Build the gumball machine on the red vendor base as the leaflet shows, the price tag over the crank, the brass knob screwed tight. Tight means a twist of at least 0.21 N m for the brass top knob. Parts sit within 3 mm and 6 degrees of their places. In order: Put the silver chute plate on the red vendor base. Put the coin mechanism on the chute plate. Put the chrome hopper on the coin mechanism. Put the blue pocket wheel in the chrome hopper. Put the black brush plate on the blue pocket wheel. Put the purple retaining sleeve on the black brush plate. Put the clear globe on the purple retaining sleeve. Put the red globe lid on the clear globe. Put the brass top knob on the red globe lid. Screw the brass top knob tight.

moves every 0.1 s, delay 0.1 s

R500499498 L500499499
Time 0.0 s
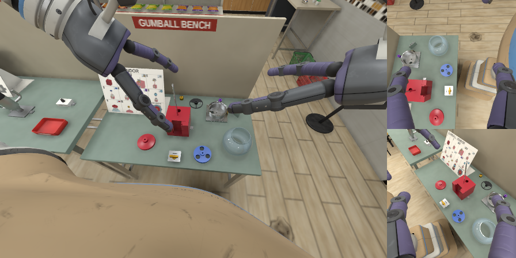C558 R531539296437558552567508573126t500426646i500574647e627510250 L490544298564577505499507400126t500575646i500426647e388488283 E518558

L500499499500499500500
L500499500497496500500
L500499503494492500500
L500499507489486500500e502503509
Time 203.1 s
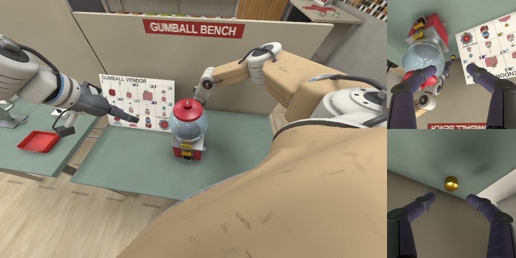C555 R503647393483589542407500462049t500467646i500532646e556552346 L452573314525587542413500550047t500532646i500468647e401511241 E463554

R497518508
R496522509
R496521509
R497519508
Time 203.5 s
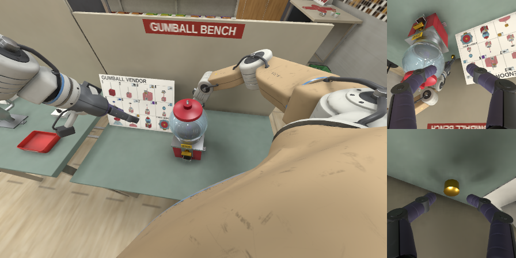C555 R501654397483589542407500462049t500467646i500532646e551557344 L452573314525587542413500550047t500532646i500468647e401511241 E463554

R497516507500501500500
R498509504
hold
R501498498501500500500
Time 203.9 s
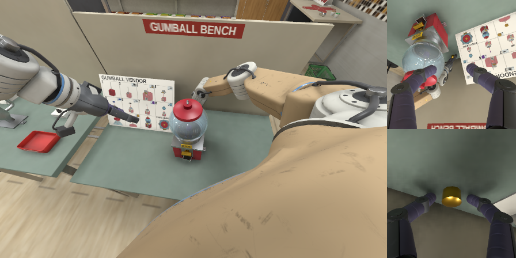C555 R500662400483590541407500463049t500467646i500532646e544564341 L452573314525587542413500550047t500532646i500468647e401511241 E463554

Rt500505500i500495500
hold
Rt500505500
Rt500505500i500495500
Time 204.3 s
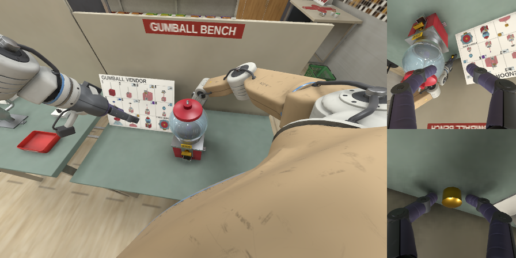C555 R500662400483589542407500463042t500471646i500529646e544564341 L452573314525587542413500550047t500532646i500468647e401511241 E463554

Rt500505500i500495500
Rt500505500
Rt500505500i500495500
Rt500505500i500495500
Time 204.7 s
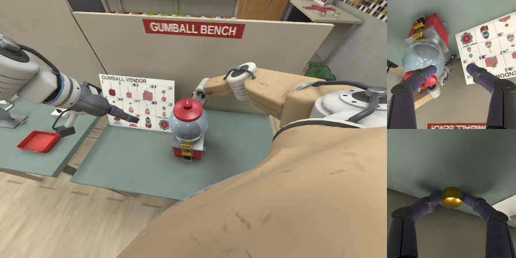C555 R500662400483589542407500463031t500476646i500524646e544564341 L452573314525587542413500550047t500532646i500468647e401511241 E463554

Rt500502499i500497499
Rt500507497i500489496
Rt500512495i500482493
Rt500514495i500479493
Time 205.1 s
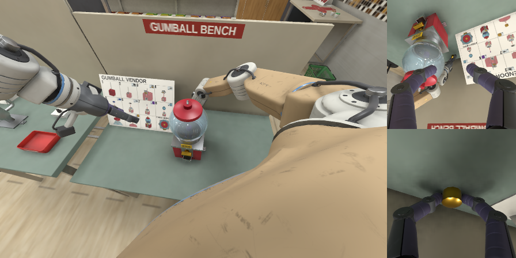C555 R500662400483589542407500463028t500478646i500522646e544564341 L452573314525587542413500550047t500532646i500468647e401511241 E463554

R500495498t500514495i500480493
R500487498
R500479498e503484506
R500477498
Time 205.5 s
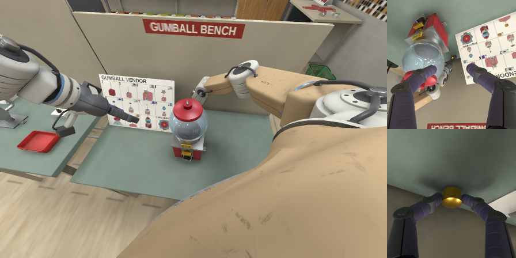C555 R500659400483589542407500463026t500479645i500522646e545562342 L452573314525587542413500550047t500532646i500468647e401511241 E463554

R501479498
R501486499
hold
R500498498
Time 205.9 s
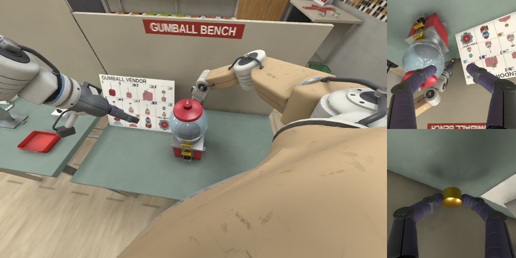C555 R500653401483589542407500463026t500479645i500522646e548556344 L452574314525587542413500550047t500532646i500468647e401511241 E463554

hold
R500496498500499500500
R501486498500496500500
R501475497500493500500
R500465495500490500500
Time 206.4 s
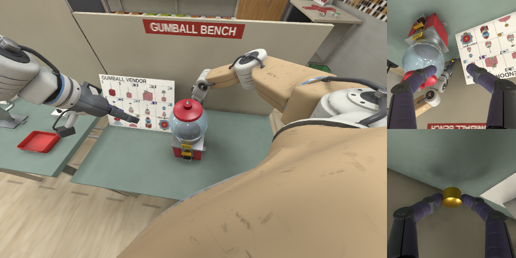C555 R500651400482589541408500461026t500479645i500522646e549555344 L452574314525587542413500550047t500532646i500468647e401511241 E463554

R501459493500487500500
R501454491500486500500
R501453488500485500500
R500452485500484500500
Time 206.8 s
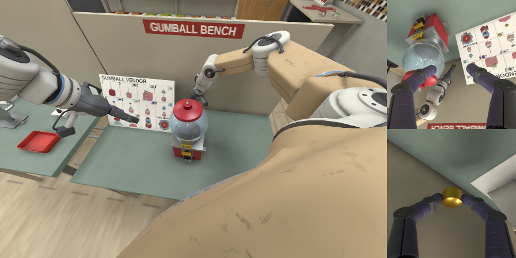C555 R500635398475589538416500445026t500479645i500522646e559544347 L452574314525587542413500550047t500532646i500468647e401511241 E463554

R500450481499483500500e520470498 Le501500501
R501451478499483499500
R501452475500483499500
R501453472499483500500
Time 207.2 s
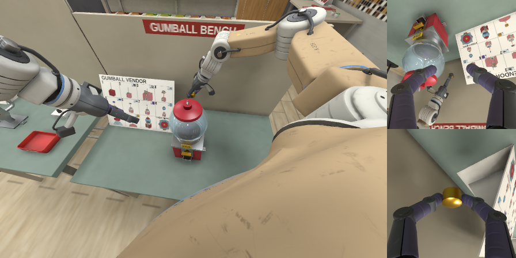C555 R500615391467589531432500427026t500479645i500522646e570532346 L452574314525587542413500550047t500532646i500468647e401511241 E463554

R501454470499483500500
R500455467499483500500
R500457465499483499500
R500459463499483499500
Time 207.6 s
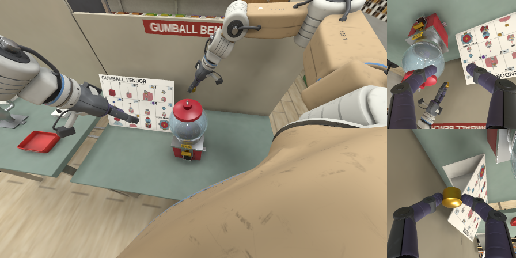C555 R501596378460589522452500412026t500479645i500522646e578524343 L452574314525587542413501550047t500532646i500468647e401511241 E463554

R499461460499482500500e509482492
R499463458499482500500
R499465456499482500500
R498470455499483499500
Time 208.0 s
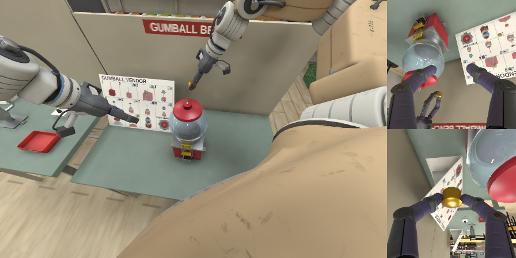C555 R501580362456589512475501403026t500479645i500522646e584517339 L452574314525587542413501550047t500532646i500468647e401511241 E463554

R497474454499483499500
R495482454499483500500
R493491458499485500500
R492500470499489500500
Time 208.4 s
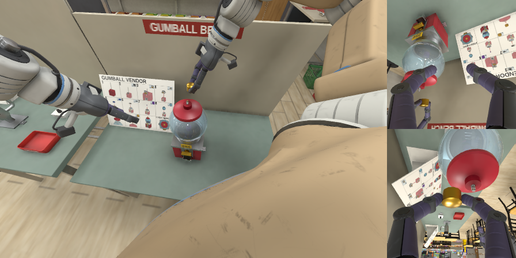C555 R500570344455589501499501400026t500479645i500522646e585513337 L452574314525587542413500550047t500532646i500468647e401511241 E463554

R492507482499492500500
R495506492
hold
R500498498500499500500
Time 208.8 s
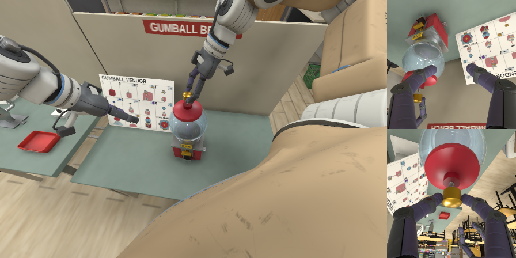C555 R497572335455589495511500401026t500479645i500522646e583513338 L452574314525587542413500550047t500532646i500468647e401511242 E463554

hold
hold
hold
hold
R500501499500500501500
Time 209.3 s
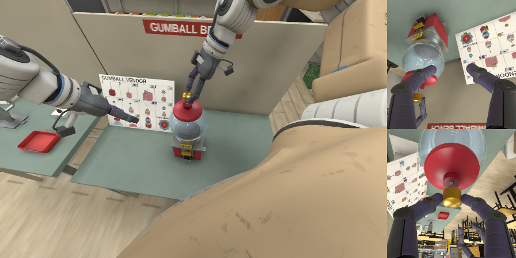C555 R497572335455589494512500401026t500479645i500522646e583513338 L452574314525587542413500550047t500532646i500468647e401511241 E463554

R500504499500500502500
R500506499
R500506499
R500506498
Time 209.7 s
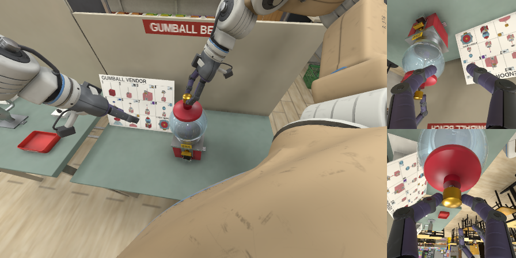C555 R497575336454588494512500401026t500479645i500522646e584514338 L452574314525587542413500550047t500532646i500468647e401511241 E463554

R500505498
hold
R500500498
hold
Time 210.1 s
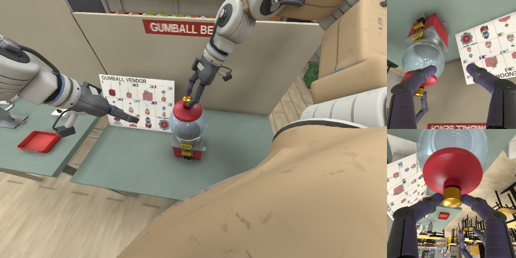C555 R497577336453588494512500401027t500478646i500522646e584516339 L452574314525587542413500550047t500532646i500468647e401511241 E463554

hold
Rt500510497i500485495
Rt500503499i500495499
Rt500499500i500501500
Rt500497500i500503500
Rt500496500i500505500
hold
Rt500497500
Rt500498500
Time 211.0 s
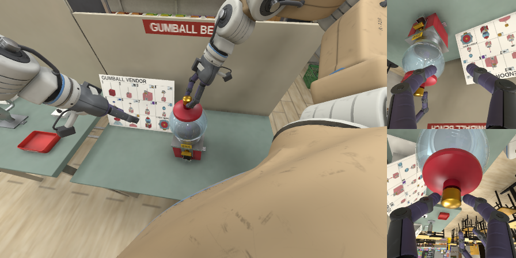C555 R497577336454588494512500401037t500474646i500527646e584516339 L452574314525587542413500550047t500532646i500468647e401511242 E463554

R500498498501500499500t500498500i500501500
R499498498501500493500
R497497498501500487500e469477503
R496497498502501484500
R497497498503500484500
